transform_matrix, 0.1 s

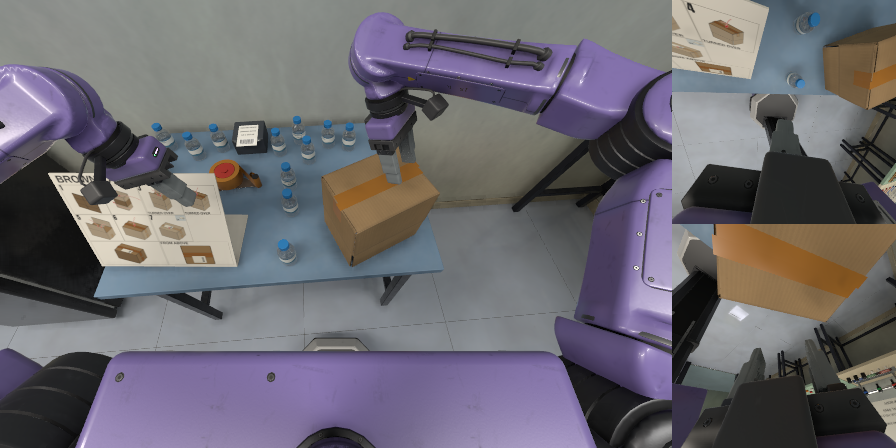R 472 -131 369, -22 -35 -91, 84 -54 0, 56. L 402 287 362, 1 -31 -95, 1 -95 31, 0. Base. Head 0 60. Camera 116 2 758, 50 0 -87, 0 -100 0
right matrix: 0.494 0.841 -0.221 0.472 0.767 -0.541 -0.345 -0.131 -0.410 0.001 -0.912 0.369; gripper: 0.056
left matrix: 1.000 0.012 0.014 0.402 0.015 -0.952 -0.305 0.287 0.010 0.305 -0.952 0.362; gripper: 0.000
base: 0.000 0.000 0.000
head: 0.000 1.050

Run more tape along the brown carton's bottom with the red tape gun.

right matrix: 0.472 0.852 -0.228 0.469 0.767 -0.524 -0.371 -0.128 -0.436 0.000 -0.900 0.372
left matrix: 1.000 -0.002 -0.001 0.400 -0.002 -0.955 -0.296 0.295 -0.001 0.296 -0.955 0.362
